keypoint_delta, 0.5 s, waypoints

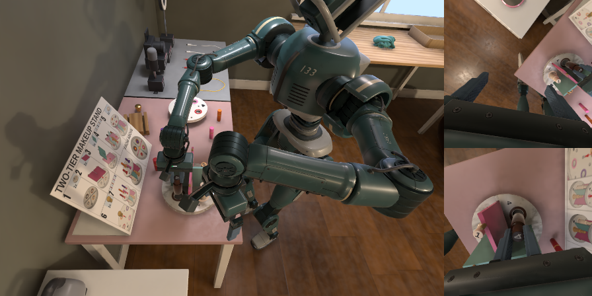R -101 702 480, -1 100 1, -100 -1 -2, 22. L 36 512 262, 0 100 0, -45 0 89, 110. Base. Camera 836, 6 74 67, 100 -8 0

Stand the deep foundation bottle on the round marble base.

R501516500494500499506499499 L500500500 B500500500
